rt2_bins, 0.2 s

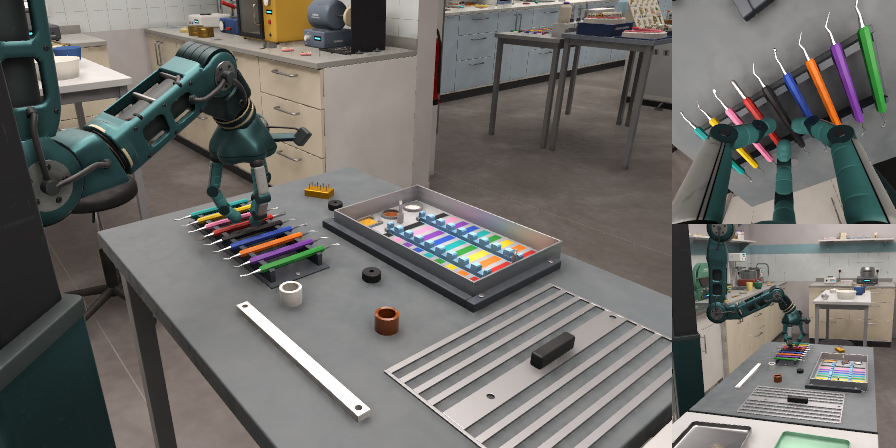R 347 -107 53, 0 0 -100, -98 21 0, 22, tips 0 -20 152, 17 10 152, -17 10 152. Base. Camera -418 -412 402, 89 19 -42, 20 -98 -2

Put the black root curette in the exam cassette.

0 129 128 125 128 128 128 216 128 128 128 128 128 128 128 128 128 128 128 128
